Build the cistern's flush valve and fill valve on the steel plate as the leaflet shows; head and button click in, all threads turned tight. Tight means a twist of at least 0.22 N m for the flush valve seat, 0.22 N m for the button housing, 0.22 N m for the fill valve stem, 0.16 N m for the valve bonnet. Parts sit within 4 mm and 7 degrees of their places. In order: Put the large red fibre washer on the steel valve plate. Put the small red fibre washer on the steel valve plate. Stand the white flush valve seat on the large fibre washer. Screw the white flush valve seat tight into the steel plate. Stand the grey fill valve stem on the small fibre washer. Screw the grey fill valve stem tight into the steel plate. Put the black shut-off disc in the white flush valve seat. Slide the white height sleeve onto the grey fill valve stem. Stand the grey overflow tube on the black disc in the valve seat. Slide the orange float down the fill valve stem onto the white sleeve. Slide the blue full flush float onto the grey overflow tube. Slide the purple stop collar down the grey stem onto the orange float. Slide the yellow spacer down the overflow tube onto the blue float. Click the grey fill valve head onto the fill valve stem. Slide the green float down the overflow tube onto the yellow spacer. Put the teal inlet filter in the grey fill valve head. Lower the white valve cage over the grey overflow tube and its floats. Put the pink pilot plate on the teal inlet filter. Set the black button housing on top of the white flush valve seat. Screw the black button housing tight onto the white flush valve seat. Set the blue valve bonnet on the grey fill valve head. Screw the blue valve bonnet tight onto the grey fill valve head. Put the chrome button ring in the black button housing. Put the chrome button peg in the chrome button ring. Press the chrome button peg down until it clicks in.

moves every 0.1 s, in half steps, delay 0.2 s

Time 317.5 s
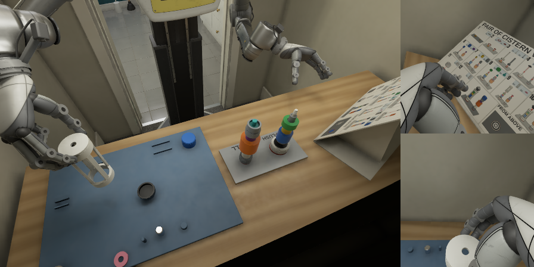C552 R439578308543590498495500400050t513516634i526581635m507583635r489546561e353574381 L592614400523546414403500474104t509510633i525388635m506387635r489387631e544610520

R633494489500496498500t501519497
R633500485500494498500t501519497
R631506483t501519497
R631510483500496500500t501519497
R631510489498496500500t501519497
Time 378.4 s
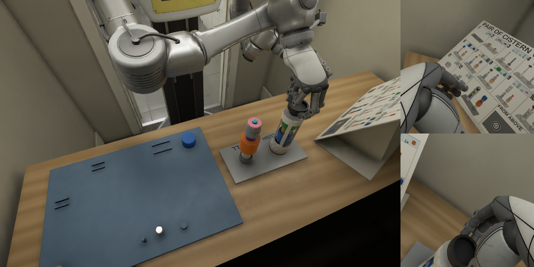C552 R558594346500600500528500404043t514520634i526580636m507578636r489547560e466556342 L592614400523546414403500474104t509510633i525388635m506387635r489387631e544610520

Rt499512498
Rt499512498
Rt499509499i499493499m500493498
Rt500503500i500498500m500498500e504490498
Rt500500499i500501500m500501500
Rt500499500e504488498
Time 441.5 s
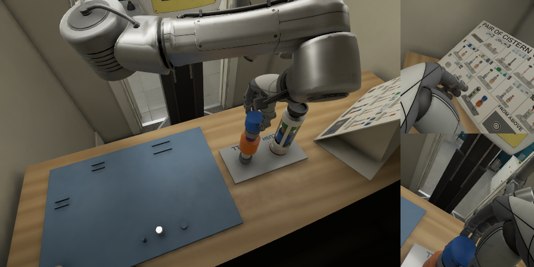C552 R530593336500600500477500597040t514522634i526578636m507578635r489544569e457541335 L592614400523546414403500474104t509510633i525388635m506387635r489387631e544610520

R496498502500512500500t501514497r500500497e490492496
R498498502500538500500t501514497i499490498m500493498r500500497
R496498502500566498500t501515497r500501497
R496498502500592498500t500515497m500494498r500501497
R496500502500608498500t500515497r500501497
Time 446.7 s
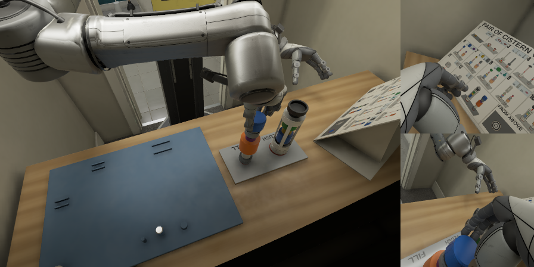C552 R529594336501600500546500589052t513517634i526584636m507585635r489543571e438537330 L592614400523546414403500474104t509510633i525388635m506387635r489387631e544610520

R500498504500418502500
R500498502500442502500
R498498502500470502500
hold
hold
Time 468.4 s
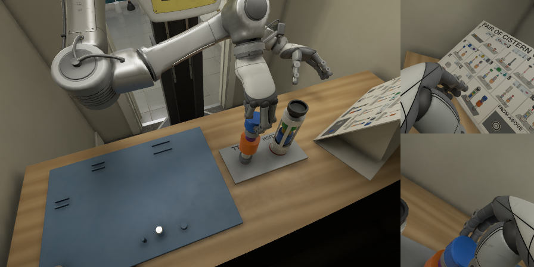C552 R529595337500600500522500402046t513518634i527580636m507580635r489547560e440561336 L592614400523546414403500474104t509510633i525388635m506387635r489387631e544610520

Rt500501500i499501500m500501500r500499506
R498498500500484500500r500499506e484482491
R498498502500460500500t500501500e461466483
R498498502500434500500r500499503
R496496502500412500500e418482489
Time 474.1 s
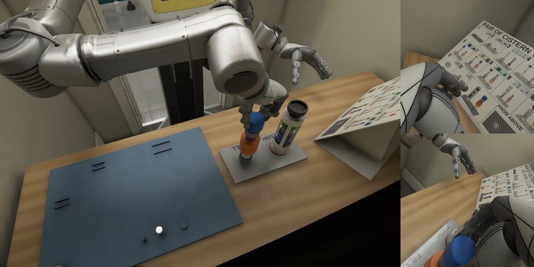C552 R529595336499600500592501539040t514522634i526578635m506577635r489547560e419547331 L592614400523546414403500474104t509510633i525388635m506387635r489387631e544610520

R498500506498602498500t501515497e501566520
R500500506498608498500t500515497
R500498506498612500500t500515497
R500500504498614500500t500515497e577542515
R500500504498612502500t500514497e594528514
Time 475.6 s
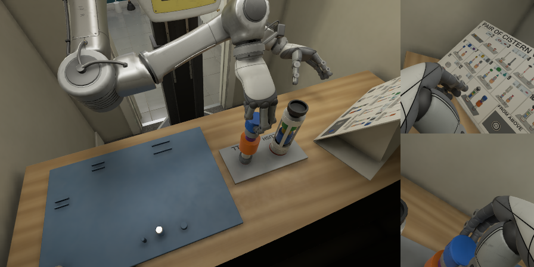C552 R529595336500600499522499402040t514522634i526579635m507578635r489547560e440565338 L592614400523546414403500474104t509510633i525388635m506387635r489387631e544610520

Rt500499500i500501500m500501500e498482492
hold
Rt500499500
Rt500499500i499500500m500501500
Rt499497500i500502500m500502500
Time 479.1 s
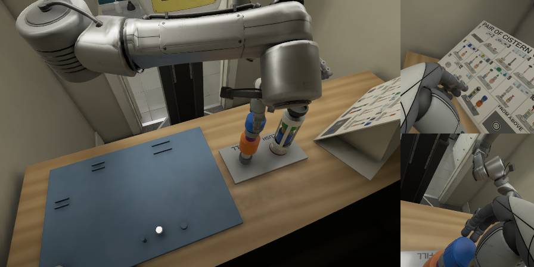C552 R529595337500600500522500598046t513519634i525582636m506582635r489543571e444538331 L592614400523546414403500474104t509510633i525388635m506387635r489387631e544610520

Rt500499500i500494500m500495500
Rt500501500i500499500m501500500
Rt501509499i500498499m500499499
Rt501515498i500496499m500497499r500500497
Rt501517497i499494498m500494498
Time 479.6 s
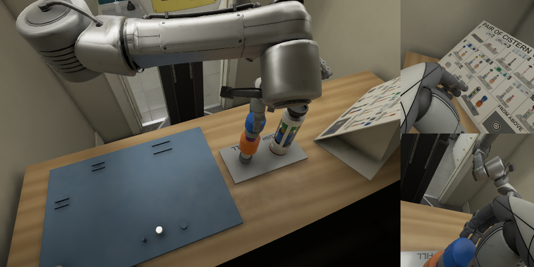C552 R529595337500600500522500598044t513518634i525578636m507578635r489543571e444538331 L592614400523546414403500474104t509510633i525388635m506387635r489387631e544610520

Rt501515497i499493498r500500497
Rt501516497i499492498m500493498r500500497
Rt501515497i499492499r500500497
R498498502500514500500t501516497r500500497
R498498502500538500500t501516497r500501497e466494493
R498498502500564500500t501516497r500501497
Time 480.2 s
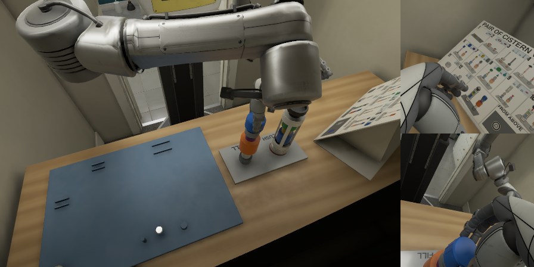C552 R529595336500600500522500598040t514521634i526578635m507578635r489543566e444538331 L592614400523546414403500474104t509510633i525388635m506387635r489387631e544610520

R496498502500588498500t501516497r500501497
R496498502500598498500t501516497r500501498
R496498502500598498500t501516497
R498498502500592498500t501515497r500502499
R498498502498584498500t501515497
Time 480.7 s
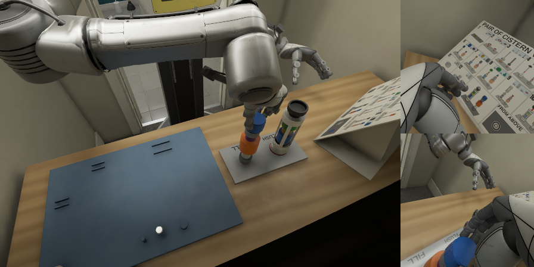C552 R529595336499600500578501563040t514521634i526578636m507578635r489545561e425535329 L592614400523546414403500474104t509510633i525388635m506387635r489387631e544610520

R496498502498580498500t501515497
R498498504500582498500t501515497
R498498504500588498500t501515497
R498498504498596498500t501515497
R498498502498604500500t501515497
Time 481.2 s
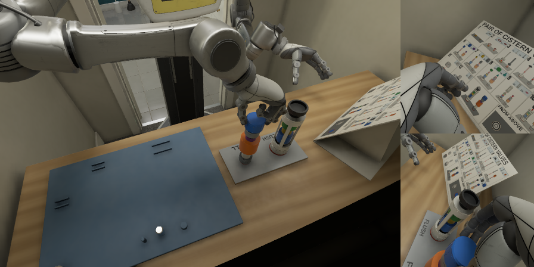C552 R530595337499600501600501493040t514521634i526578636m507578635r489547560e417540330 L592614400523546414403500474104t509510633i525388635m506387635r489387631e544610520

R498498502498606500500t501515497i499491498
R498498502498598502500t501515497
R498498504498582502500t501515497
R498498504498558502500t501514497
Rt501514497
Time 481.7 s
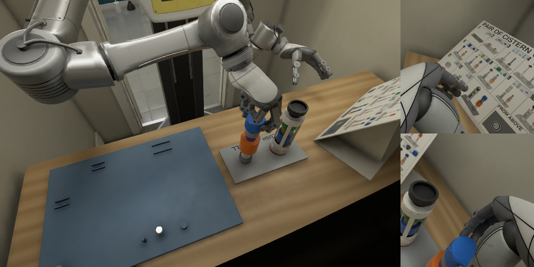C552 R530595336501600501565500424040t514522634i526578636m507579635r489547560e426552332 L592614400523546414403500474104t509510633i525388635m506387635r489387631e544610520

hold
R496498504500502504500
hold
hold
hold
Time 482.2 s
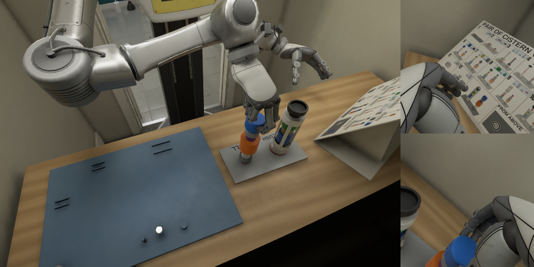C552 R529595336501600500544499410040t514522634i526578635m507579635r489547560e433555333 L592614400523546414403500474104t509510633i525388635m506387635r489387631e544610520

Lm500501500
Li497500500m499516499r500509501
Li494500500m498543486r499540495
Li493500500m500558462r500566467
Li495500500m501545450r500555446
Li497500500m502520462r502526452
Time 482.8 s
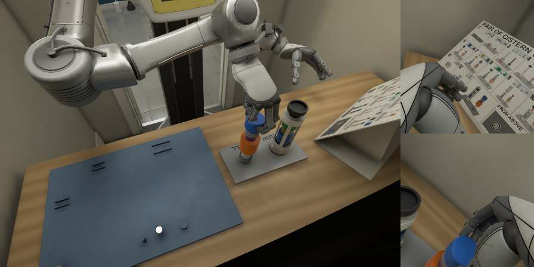C552 R530595336500600499544499410040t514522634i526578635m507579635r489547560e433555333 L592614400523546414403500474096t509510633i522388635m505408632r488402632e544610520

Lr501503474
Lm500501495r501500491
Lr500500495
Rt501507499i499495499m500496499 L503496518498508500500t501495501i500503501
Rt500499500i500499500m500499500 L510494548498522500500t501491501i500507501
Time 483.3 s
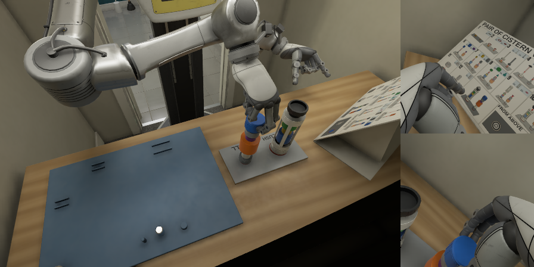C552 R530595336500600499544499410040t514522634i526578635m507579635r489547560e433555333 L592614400523546414403500474073t509510633i516389635m506453581r489457573e544610520

R498498504500488500500i500501500m500501500 L516488565496538498500t502489500i500509500e564394616
R498498504500466500500 L518480559494550500500t502490500i500510500e576374613
R496500502502440502500t500499500i500501500m500501500 L513468515494556500500t502491500i500509500e586404565
R494500500502418500500m500501500 L504454452494554500500t502490500i500510500e624446501
R494500498502404500500t499495500i500505500m500504500 L492444404494546500500t502489500i500511500e658472448
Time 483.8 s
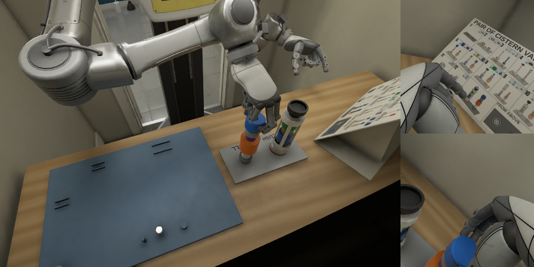C552 R530595337500600499553499415044t514521634i526580636m507581635r489547560e430553333 L594612410502544410400500497055t511498634i516400635m506453581r489457571e554592540

R496500496500402498500t499496500i499505500m500505500r500498505 L482442387496536502500t500497500i500502500m500500499e661482416
R496498498502406498500i499504500m500504500r500497507 L462446393498528502500t501482498i501517498m500500497r500500498e634494403
R494496500502410498500i499501500m500501500r500497507 L437450406498524500500t500499500i500502500m501500500r500500501e600510398
R494492500502424496500m500499500r500499506 L413456425496518500500t500499500i500503500m500500501r500500501e560530402
R496494498502442496500i500499500 L392466444i499495501e520554407
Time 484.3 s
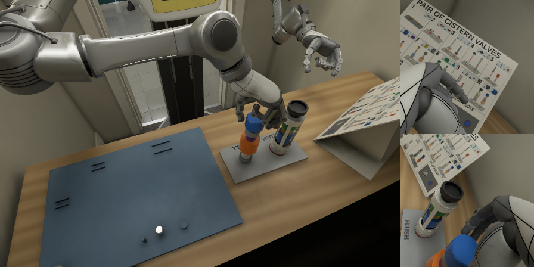C552 R529596337499600499597501477053t513516634i526586636m507586635r489545565e417542330 L590600389468540414406499534035t513485634i517414636m506453580r489457571e588584528

R498496498500462498500 L379476459e483576411
R498496500500482500500r500500501 L371484471498500500500i500499500e449592414
R496498502500494500500 L373496467498498502500e427598409
R496498502 L382506452498498502500e416594399
L396516434498498500500e418578393
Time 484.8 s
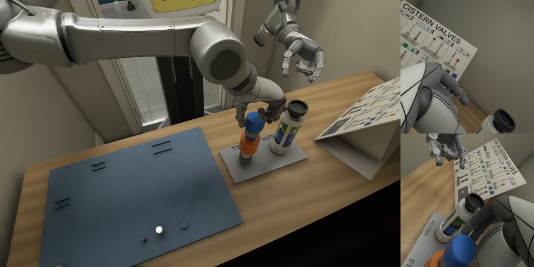C552 R529595336500600500597500523053t513516634i525585636m507585635r489543571e418531329 L560592374463537415409500541033t513484634i516415636m506453580r489457572e585605501

L415526421e430558395
L435530420e447538408
L453528428e463524423
L466524441e474516437
L476522449500500502500e480510449
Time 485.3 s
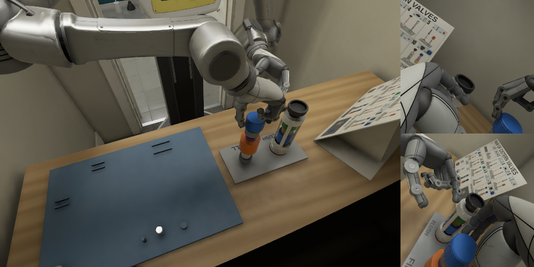C552 R529595336500600500597500523053t513516634i525585636m507585635r489543571e418531329 L538598356464536414408501539033t513484634i516415636m506453580r489457572e568619476

L480520453e484508455
L482520455
L482518457
L483514463
L489508476
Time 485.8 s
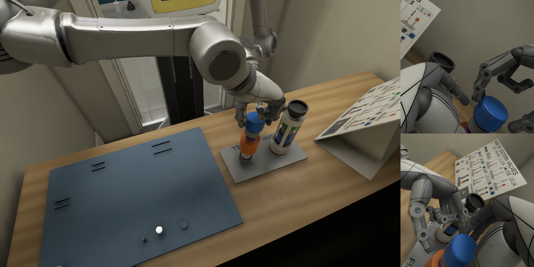C552 R529595336500600500597500523053t513516634i525585636m507585635r489543571e418531329 L532604342464536414408500539033t513484634i516415636m506453580r489457572e562621465

L494504490
hold
hold
hold
R500498502
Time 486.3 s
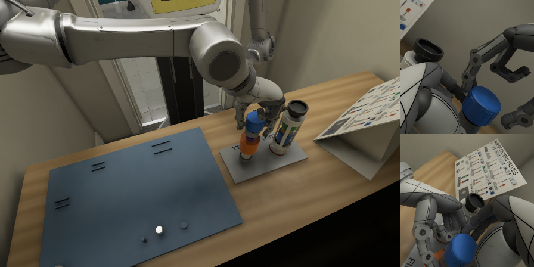C552 R529595336500600500597500523053t513516634i525585636m507585635r489543571e418531329 L530606337464536414408500539033t513484634i516415636m506453580r489457572e560622462

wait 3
R500498504t501503500i500496500m500497500 L500496502t501497500i500504500
R502498504t501505500i500495500m500495500 Lt501496500i500505500
Ri500494500 L500498502t501496500i500506500
R500500502t501504500i500500499m500495500 Lt501497500i500506499
R500502502t501504500i500502500m500501500 Lt501497500i500506499
Ri500496500m500498500 Lt501497500i500505500
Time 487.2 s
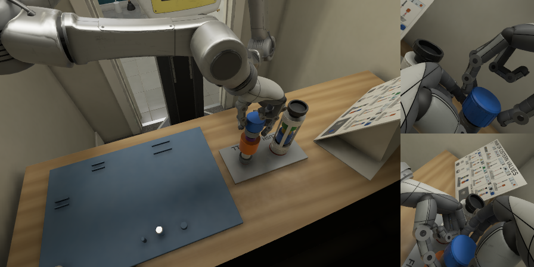C552 R529595336500600500597500523044t514521634i526581636m507581635r489543571e418531329 L530606337464536414408500539026t514479634i517421636m506453580r489457572e560622462

R498504502t501512498i499490499m500494498r500500498 Lt501497500
R500504504500502500500t502521495i499486498m500489497r500500497 Lt501497500i500498500
R500504504500514500500t502523494m500489497r500500497 Lt501496501
R498502502500530500500t502524494i499487497m500488497r500500497 Lt500496500i500507499
R498502502500546500500t502524494r500500497 Lt501488497i501517497m500500497r500500497
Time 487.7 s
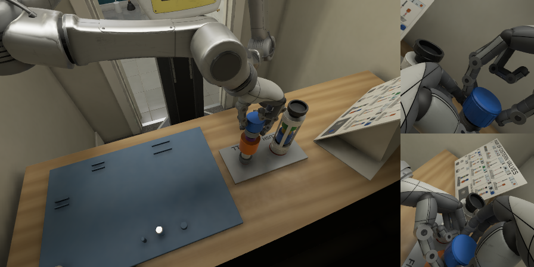C552 R529596336500600500598500522041t514522634i526579636m507579635r489543569e418532329 L530606338464536414408500539022t514476634i517422635m506453580r489457572e560622462

R500502502500556500500t502524494r500500497 Lt502479494i503524494
R500502504500560500500t502524494r500500497 Lt502477493i503524492m500500496r500500497
R498502504500560500500t502524494m499489497r500501497 Lt502476493i503525492m500500497r500500497
R498502504500562500500t502523494i498489498r500501497 Lt502477493m500500497r500500497
R498502502498562500500t502522495m499490498 Lt502477494m500500497r500500497
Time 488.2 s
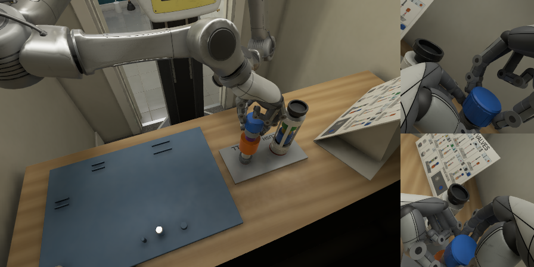C552 R529596336500600500597500475040t514523634i527578635m507579635r489544563e417542330 L530606337463536414408500539018t515474634i517425635m506453576r489457568e561622462

R500500504498554500500t502521495r500501498 Lt501477494m500500497r500499497
R500500502498542502500t502520495i497490498 Lt501477494m500500497r500499497
R498502500500526502500t502519496i497491498m500490497r500502499 Lt501477494m500500497r500499497
R498500500t502517496i497492498 Lt501478494m500500497r500499497
Rt502517497i497493499m500491498 Lt501478494m500499497
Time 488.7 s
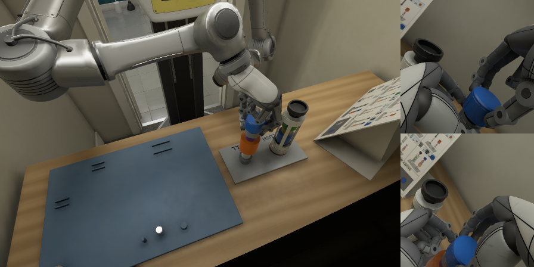C552 R529596337500600500580500441039t514523634i528577635m507580635r489545561e421549331 L530606337463536414408500540018t515473634i517425636m507453572r489456563e561622462

Rt502516497 Lt501478494r500499499
Rt501513497i498494499m499493498 Lt501478494r500498499
Rt500504499i499498499m500497499 Lt501478494m500499499
R498502502t500499500i500500499m500500499 Lt501478494
Ri500501500m500501500 Lt501478494
Lt501478494
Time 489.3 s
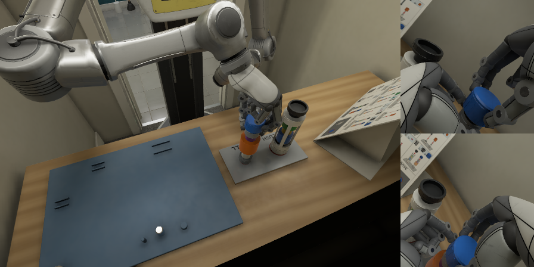C552 R529596336500600500579500439041t514522634i528578635m507581635r489547560e422549331 L530606337463536415408500540019t515473633i517425636m507452568r489453560e561622462

Rt500499500i500501500m500501500 Lt501478494
Rt500498500i500503500m500503500 Lt501478494
Rt499494500i499507500m500506500r500499503 Lt501478494
Rt499495500i498507500m500504500r500499506 Lt501478494
Ri498504500m500501500r500499506 Lt501478494i504526492
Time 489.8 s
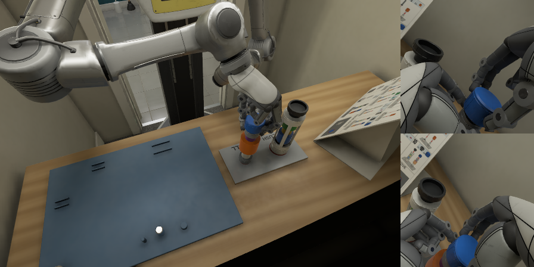C552 R529596336500600500579500438047t513520634i528581635m507584635r489547560e422549332 L530606337463536414408500539019t515474634i516425635m507451568r489453560e561622462

R500494502t500499500i499500500r500499506 Lt501478494
R500482502r500498505 Lt501478494
R498466502 Lt501478494
R498458502r500499502 Lt501478494
R498460502 Lt501478494
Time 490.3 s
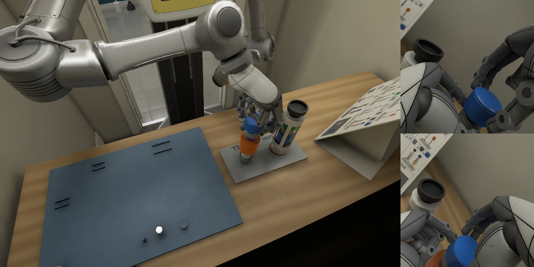C552 R529594336500600500579500438055t513515634i526586635m507586635r490544570e422547331 L530606337464536414408500539019t515474634i517425636m507451568r489453560e561622462

R500472502 Lt501478494
Lt501478494
Lt501478494
Lt501478494
R496496500500502500500 Lt500483496i502520494
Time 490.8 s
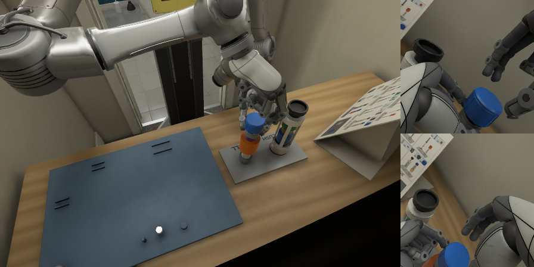C552 R529588336500600500579500438055t513515634i526586635m507586635r490543571e422544330 L530606337464536414408500539019t515474634i517425636m507451568r489453560e561622462

R476486489500510500500t500505500i500498501m500498500 Lt500494499i500507499
R453480474500518500500t500501500i500499500m500499500e458480498 Lt500501500i500499500
R424492455500524500500
R404510442500524500500 L500496506i501499500
R394524436500524500500 L507490522t500501500e514496513
R396530436500524500500 L516482541t499503500i500498500e521494529
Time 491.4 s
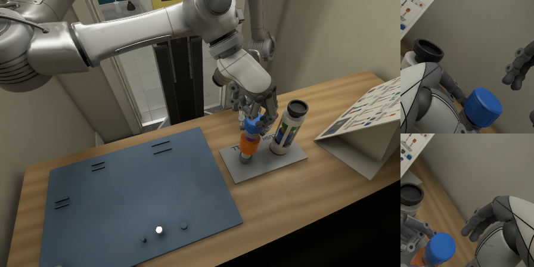C552 R518586329500600500570500428052t513517634i526585635m507585635r490543571e409542331 L530606338463536414408500539022t514476634i517423636m507451568r489453560e561622462

R398534436500524502500 L522476555t499506500i500493499m500501504r500502503e524492543
R400534436498526502500 L526474561t498509500i499491499m500502507r500503507e524492547
R400536434498528502500 L529472567t499506500i499493500m500502508r500503507e528490555
R400538434500528500500 L535470573m500500507r500501506e532486563
R400538432500530500500 L549466584t500501500m500500505r500500504e545474580
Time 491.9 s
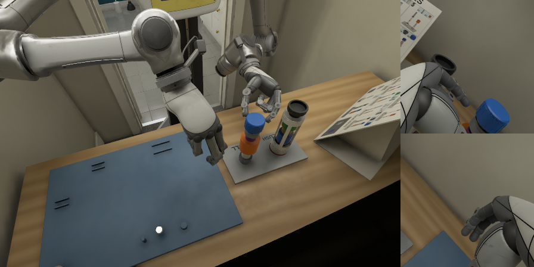C552 R491594312500600500552500415052t513516634i526585635m507585635r490543571e386544339 L534601349464536414408500539033t513483634i517415635m507453573r489456565e567620473

R402540432498532500500 L567464591500502500500m500500504r500500503e562458594
R404542432498534502500 L587470587m500500502r500500502e580440603
R406542432500534502500 L603478574500504498500e588420605
R405540430500536502500 L614490550500504498500e590406595
R404540432498536500500 L621500535502504500500e581400583
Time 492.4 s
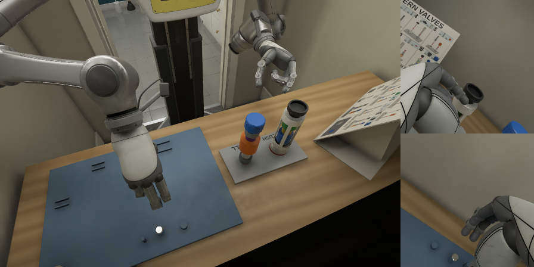C552 R466605294500600500527500404052t513516634i526585635m507585635r490543571e373545347 L551593370463537415408500540036t513485634i516413636m507453580r489456571e584607498

R400542434498536500500 L623510533502500500500e557406580
R398540436498534500500 L618518542502496498500e525422581
R396538438498532502500 L606528560502488496500e485446587
R396538442498532502500 L589536577502482498500e449470590
R396536444498532500500 L561540588502478498500e419492587
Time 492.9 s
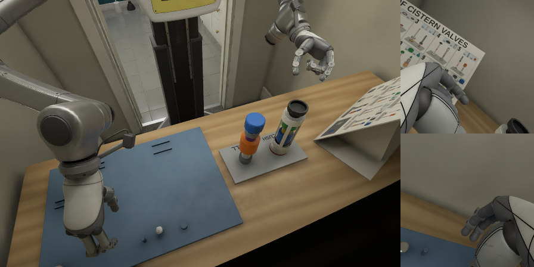C552 R443615278500600501499501400052t513516634i526585635m507585635r490543571e368547350 L578594379461538417410499543036t513485634i516413636m507453580r489456571e597587515

R398534448498530500500 L537542587502476498500e401508578
R410532453498526502500 L517536577502476498500e400516562
R423532459498522502500 L508530562502480500500e410516545
R445534470498516500500 L503518536500488500500e443512524
R463530481498510500500 L501508514
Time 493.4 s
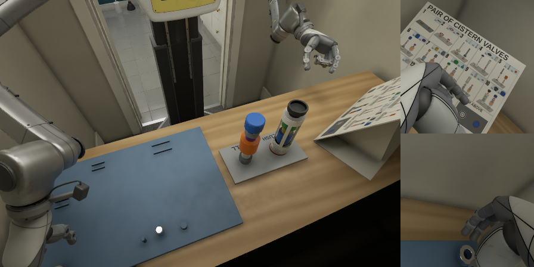C552 R415625263500600501471501404052t513516634i526585635m507585635r490543571e367550353 L594604401477541412403500525036t513485634i516413636m507453580r489456571e574583539

R482518491
R496506500500502502500 L500500502
hold
R502496502
R500498502498500500500
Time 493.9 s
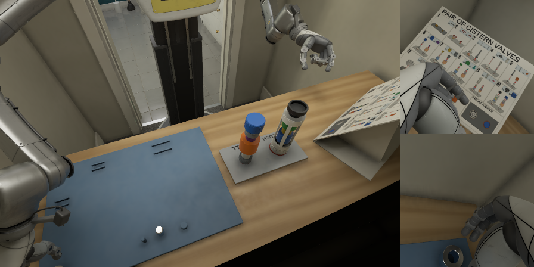C552 R408631259500600501465501406052t513516634i526585635m507585635r490543571e368553353 L594606403480541411402500522036t513485634i516413636m507453580r489456571e571584540

R502508500
R504520500498502500500
R504526500
R504526502
R500526502
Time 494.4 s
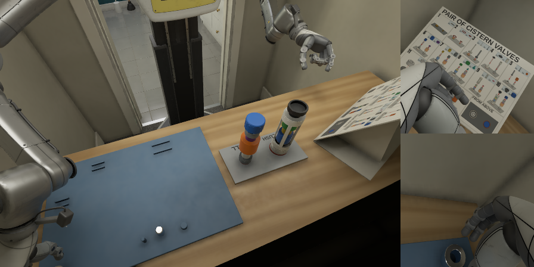C552 R409633259500600500464499407052t513516634i526585635m507585635r490543571e369555353 L594606403480541411402500522036t513485634i516413636m507453580r489456571e571584540

R500522502
R502514502
hold
R500498502
hold
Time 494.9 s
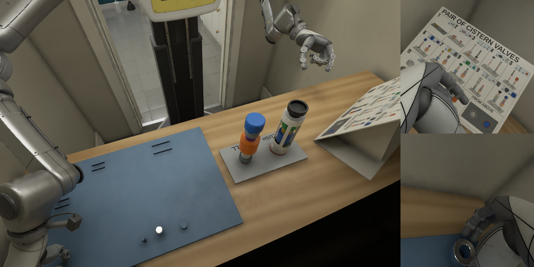C552 R409639259500600500464499407052t513516634i526585635m507585635r490543571e371559353 L594606403480541411402500522036t513485634i516413636m507453580r489456571e571584540

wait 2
Rt501503500i500497500m500496500
Rt501505500i500495500m500495500
Rm500495500
Rt501504500i500496500m500495500
Rt501504500i500496500m500495500
Ri500496500m500495500
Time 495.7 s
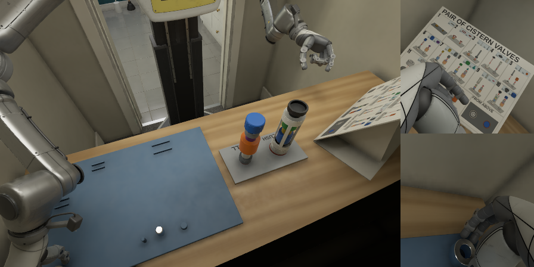C552 R409639259500600499464499407042t514521634i526580635m507579635r490543571e371558353 L594606403480541411402500522036t513485634i516413636m507453580r489456571e571584540

Rt501503500i500496500m500495500
Rt501504500i500496500m500495500
Rt500499500i500496500m499500500
Ri500496500
Rt500503500i499500500m500497499
Rt501510499i499499500m500494499r500500498
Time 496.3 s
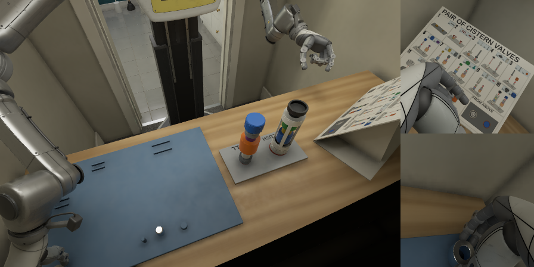C552 R409639259500600499464499407035t514523634i526573635m507575636r490543571e371558353 L594606403480541411402500522036t513485634i516413636m507453580r489456571e571584540

Rt501511498r500500497
Rt501511498i500497499m500495498r500500497
R500488504t501510498i500496499m500494498r500500497
R502472504500498500500t500510498i500495499r500500497
R518452511500496500500t500510498r500500497
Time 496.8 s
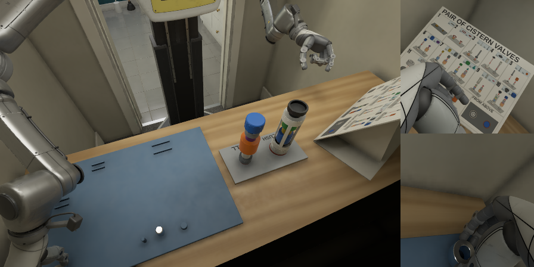C552 R409639259500600499464499407032t514525634i525574636m507574636r490543568e371558353 L594606403480541411402500522036t513485634i516413636m507453580r489456571e571584540

R545438526500492500500t501511498r500500497e488464496
R571432541500488500500t501511498m500493498r500501497e490462494
R592436553500488500500t501513497i499495498m500492497r500501497
R606442560502488500500t501514497i499494498
R612448564502488500500t501514497r500501498
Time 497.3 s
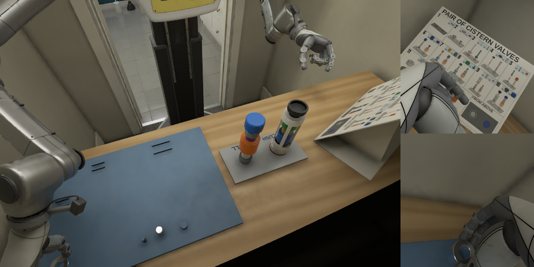C552 R419626265500600499470499405032t514525634i526573635m507573636r490544563e367551352 L594606403480541411402500522036t513485634i516413636m507453580r489456571e571584540

R612450564502486500500t501514497e529494477
R612452566502486500500t501514497i499495499r499502499e535494473
R612454566502486500500t501514497e541498472
R614454566502484500500t501514497e549504470
R612454566502484500500t501514497e559502466
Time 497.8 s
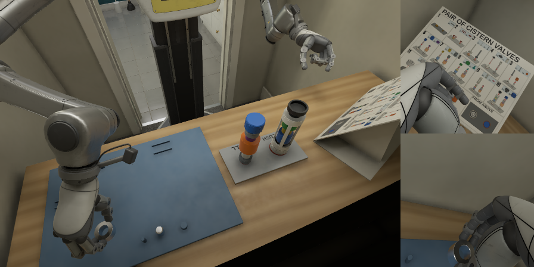C552 R447613280500600499481499402032t514525634i526573635m507573635r489546560e374550347 L594606403480541411402500522036t513485634i516413636m507453580r489456571e571584540

R612454566502484500500t501514497e561500466
R612456566502482500500t501514497e571500465
R612454566502482500500t501514497e573502467
R610454566502482500500t501514497e581498467
R610454566502482500500t501514497e587496469
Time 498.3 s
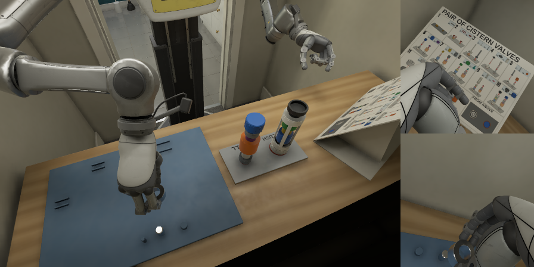C552 R473603295500600499493499400032t514525634i526573635m507573635r489547560e387550340 L594606403480541411402500522036t513485634i516413636m507453580r489456571e571584540

R610456566500480500500t501514497e591496473
R610458566500480500500t501514497e599496478
R610460568500482500500t501514497e605490480
R610462568502484500500t501514497e607486484
R610462568502486500500t501514497
